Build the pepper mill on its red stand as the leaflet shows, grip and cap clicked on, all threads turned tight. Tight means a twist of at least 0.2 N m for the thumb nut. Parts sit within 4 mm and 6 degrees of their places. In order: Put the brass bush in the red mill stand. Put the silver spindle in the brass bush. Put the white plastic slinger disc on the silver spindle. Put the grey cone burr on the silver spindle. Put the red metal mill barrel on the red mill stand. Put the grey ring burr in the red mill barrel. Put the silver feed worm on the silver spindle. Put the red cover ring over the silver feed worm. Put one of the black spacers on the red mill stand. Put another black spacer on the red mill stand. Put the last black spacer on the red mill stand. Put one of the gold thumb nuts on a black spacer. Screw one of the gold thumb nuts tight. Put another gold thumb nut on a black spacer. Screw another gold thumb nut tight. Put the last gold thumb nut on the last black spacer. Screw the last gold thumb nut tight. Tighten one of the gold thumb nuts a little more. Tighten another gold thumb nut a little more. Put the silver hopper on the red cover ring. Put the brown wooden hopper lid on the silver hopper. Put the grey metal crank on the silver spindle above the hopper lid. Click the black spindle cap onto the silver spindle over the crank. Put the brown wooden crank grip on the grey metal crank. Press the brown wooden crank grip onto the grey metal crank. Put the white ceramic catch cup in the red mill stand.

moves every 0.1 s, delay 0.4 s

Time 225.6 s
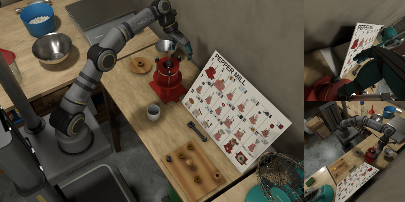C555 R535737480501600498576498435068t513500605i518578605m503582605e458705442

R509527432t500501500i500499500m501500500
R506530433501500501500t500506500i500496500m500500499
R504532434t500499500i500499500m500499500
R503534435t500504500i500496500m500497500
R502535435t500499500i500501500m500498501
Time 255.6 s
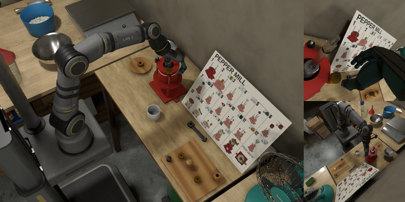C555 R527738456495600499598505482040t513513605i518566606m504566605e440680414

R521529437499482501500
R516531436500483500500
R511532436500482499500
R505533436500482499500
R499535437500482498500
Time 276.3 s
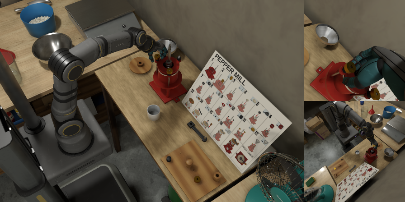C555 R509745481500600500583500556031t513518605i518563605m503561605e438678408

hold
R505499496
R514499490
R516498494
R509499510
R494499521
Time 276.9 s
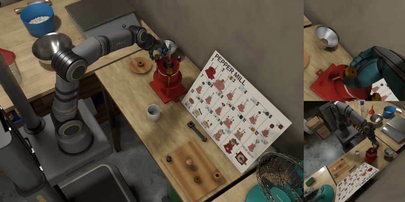C555 R509746483500600500583500556030t513518605i518560605m503561605e439678409

R480500523
R475500513t505505500
R479500496t506508500
R492500479t502503500
R507499470t500501500
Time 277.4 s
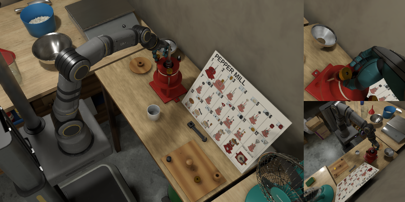C555 R512745484500600499583501556035t508514605i518560605m503561605e442679410

R520500474t499499500m500498500
R526500486m500494499
R522500503
R510500521i500497500m500499500
R495500528i500499500
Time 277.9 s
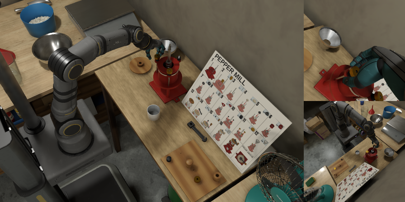C555 R506745483500600500583500556032t514519605i518561605m503566606e437678408

R480500525
R475500513t505504500
R479500496t506507500
R492500479
R508499470t500501500
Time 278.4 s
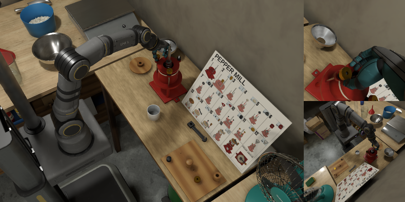C555 R513745483500600499583501556032t510516605i518560605m503560605e441679410

R520500474
R526500485
R521500503
R510500521
R494500528
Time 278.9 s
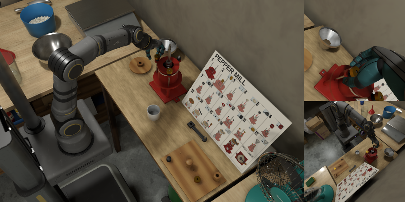C555 R506745483500600500583500556032t513519605i518561605m504565606e437678408

R481500525
R475500514t506504500
R479500496t507507500
R491500478t503503500
R507499469t500501500
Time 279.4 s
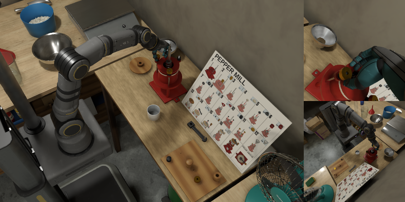C555 R512745483500600499583501556033t508514605i518560605m503561605e441679410

R515500472
R513500480t499499500
Rm500497499
R503500495i499494499
Ri499495499
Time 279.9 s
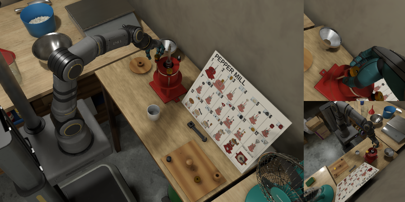C555 R506745483500600500583500557032t514519605i518561606m504566606e436678408

Ri499495499
hold
Ri500497500
R506500502m500501500
R515500507i501498500
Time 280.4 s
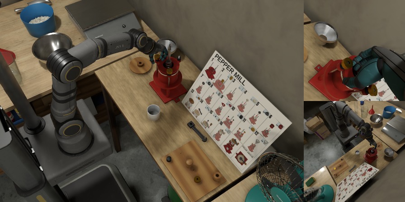C555 R509745478500600500583500556030t513518605i518561605m503560605e436677407

R514500516
R506500527i501502500
R491500529
R478500524
R474499510t506505500i500501500
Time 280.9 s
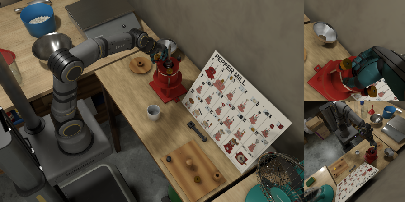C555 R511745478500600500583500556029t513518605i517558605m503561605e438678408

R480500492t506508499
R495500475t502503499
R510500469
R522500476t499499500
R527500488i499499500m500494499
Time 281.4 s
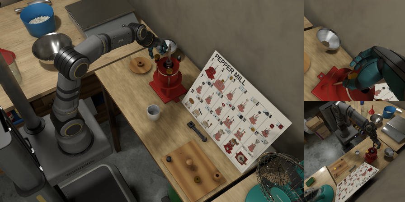C555 R507746487500600500583500556032t511516605i518560605m503561605e440679411

R520500506i498495500
R507500524i499498500m500499500
R491500529
R478500524
R475500510t506505500
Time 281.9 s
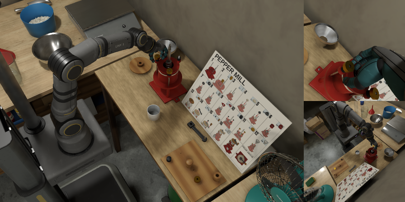C555 R510746479500600500583500556031t513518604i518562605m504561605e438678408

R481500492t506507500
R495500476t502502500
R511499469
R522500475t499500500
R527500488i500499500m500494499
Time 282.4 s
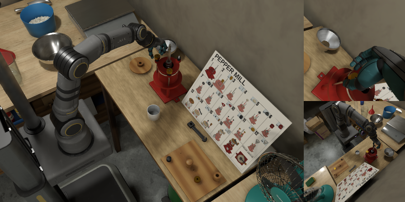C555 R507746487500600500583500556031t511516604i517560605m504560605e440679411

R519500506i500496499
R507500524m500499500
R491500528m500501500
R479500524
R476500510t506505500
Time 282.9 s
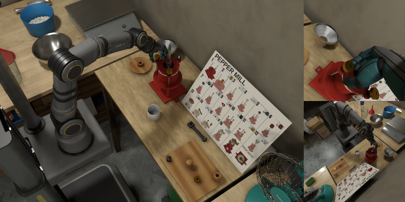C555 R510746479500600500583500556030t513518604i518562606m504561605e437678408

R481500492t506507500
R495500476t502502500
R510500469
R515500481t499499500
R511500499i499499500m499494499
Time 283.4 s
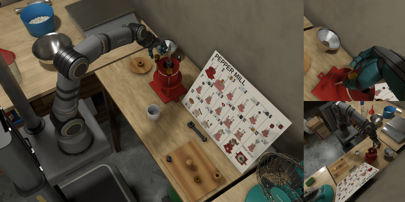C555 R507746487500600500583500556031t511516604i518560605m504561605e440679411

R505500509
R502500510i499496500m500499500
Ri500498500
Ri500499500
Ri500501500
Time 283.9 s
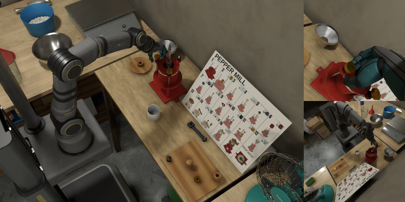C555 R509746481500600500583500556031t513518604i518563605m504561605e437678408

hold
R500500500500495500500m500501500
R500500499500480501500e507500493
R500500499500464501500
R502499498500451500500
R502498499501444500500
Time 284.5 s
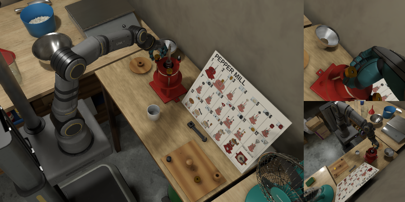C555 R509746483500600500583500556030t513518604i518561605m504560605e438678410

R502497500502440500500
R502497500503442500500
R501497500503458500500
R501498499502476501500
hold
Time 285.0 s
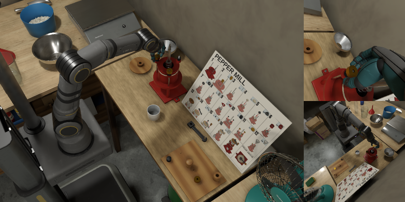C555 R509746483499600498555502584030t513518604i518561605m504561605e444679407

hold
hold
R501500500500500500500
Rt500505500i500495500m500495500
R500500500
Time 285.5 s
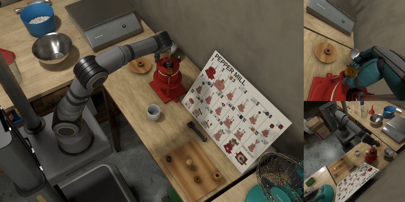C555 R509745483500600500496500600030t513518604i518561605m504561605e456684406

Rt500505500i500495500m500495500
Rt500504500i500495500m500495500
Rt500499500i500499500m500495500
Rt500499500m500497500
Rt501508498i500495498m500499499
